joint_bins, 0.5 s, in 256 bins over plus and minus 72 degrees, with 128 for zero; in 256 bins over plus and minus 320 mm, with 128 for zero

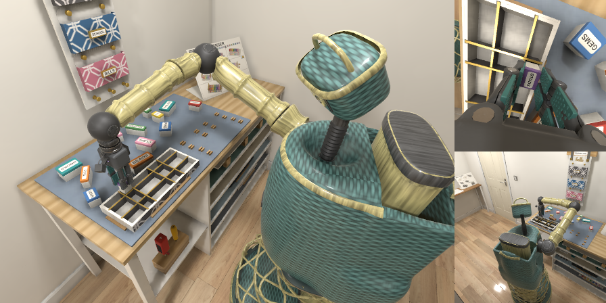R joints 116 19 75 98 113 81 -1, 693 88 100, 1 0 -100, 97 -26 1, 27. Torso joints 437. Base. Camera 195 574 768, 18 -73 -66, -96 -27 3

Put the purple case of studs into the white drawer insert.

126 128 126 129 126 125 129 49 128 128 128 128
